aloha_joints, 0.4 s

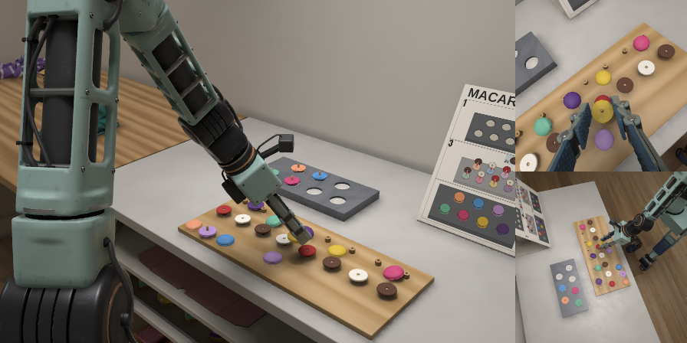R joints -23 20 -13 124 -55 26 -79, 527 -23 881, 41 -36 -84, -66 -75 0, 35. Torso joints 274. Camera -259 -383 1421, 78 43 -44, 47 -88 -3
[-0.403, 0.354, -0.230, 2.157, -0.966, 0.455, -1.373, 0.25, 0.274]

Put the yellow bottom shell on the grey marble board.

[-0.272, 0.578, -0.084, 1.745, -0.784, 0.567, -1.643, 0.20, 0.274]
